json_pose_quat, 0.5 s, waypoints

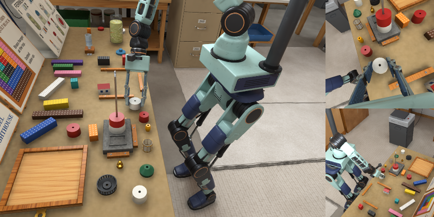R 433 11 38, 19 51 -84, 94 -34 1, 48. Camera 643 755 644, -32 -70 -64, -94 34 9
{"arm": {"position": [0.433, 0.011, 0.038], "rotation": [0.160, -0.783, -0.553, -0.236], "gripper": 0.048}}

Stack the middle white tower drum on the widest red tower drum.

{"arm": {"position": [0.470, 0.054, 0.224], "rotation": [0.158, -0.789, -0.545, -0.236], "gripper": 0.038}}
